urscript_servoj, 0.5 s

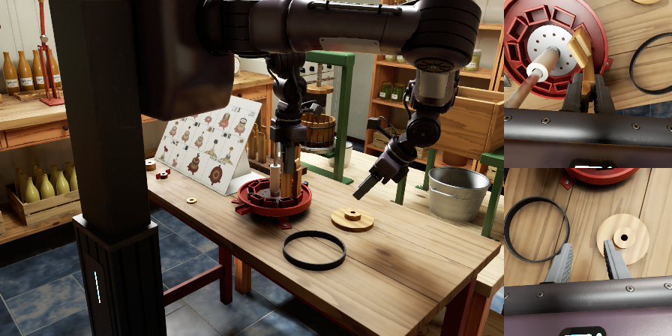R joints 93 76 -122 100 -57 30 8, 371 -312 131, -15 54 -83, 97 26 0, 39. L joints 105 -15 -118 97 -56 10 -1, 324 -118 150, 0 -1 -100, -38 -93 1, 13. Torso joints 822. Base. Camera -487 -757 564, 67 64 -38, 69 -73 1
servoj([1.6305, 1.3349, -2.1232, 1.7424, -1.0006, 0.5152, 0.1449]) # right
rq_move(163) # right
servoj([1.8285, -0.2609, -2.0672, 1.6896, -0.9761, 0.1789, -0.0135]) # left
rq_move(224) # left
set_torso([0.822])
set_base([0.000, 0.000, 0.0000])

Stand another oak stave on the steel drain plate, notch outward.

servoj([1.7345, -0.2618, -2.0787, 1.6345, -1.0041, 0.1298, -0.0742]) # left
rq_move(254) # left
set_base([0.000, 0.000, -0.0003])
